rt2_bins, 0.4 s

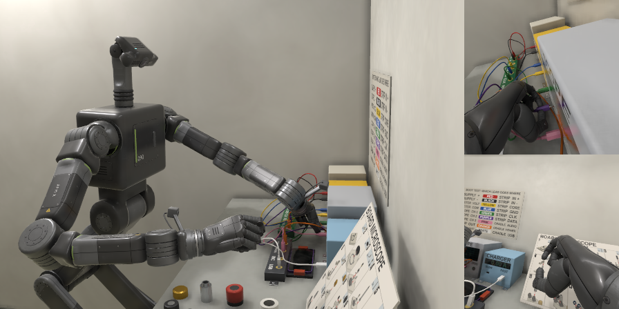R 563 -333 938, 54 64 -54, 71 0 71, 10, tips 18 29 107, 18 64 108, 7 44 74, -10 40 66, -22 39 59. L 638 115 786, 40 14 -91, 24 -97 -4, 0, tips 16 -37 106, 19 -57 108, 6 -45 62, -10 -43 56, -22 -42 51. Base. Camera 836 -1212 1339, -34 92 -21, 94 34 -5

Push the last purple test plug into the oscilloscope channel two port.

0 128 128 128 128 128 128 229 128 128 128 128 128 128 128 128 128 128 128 128 128 128 128 135 128 128 128 128 128 255 128 126 126 128 130 127 128 128 128 128 128 128 128 128 128 128 128 128
